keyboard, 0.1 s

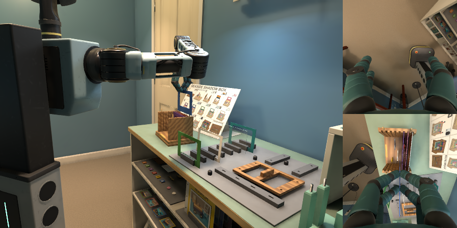R 50 112 1091, 1 100 -1, 91 0 42, 0, tips 19 -6 131, 19 6 131, -19 6 131, -19 -7 131. L -684 70 1224, 0 100 0, 94 0 -34, 112, tips 19 66 131, 19 -66 131, -19 -66 131, -19 66 131. Base. Camera 1203, 0 21 98, 100 -2 0

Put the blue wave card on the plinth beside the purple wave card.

R> a6 w13
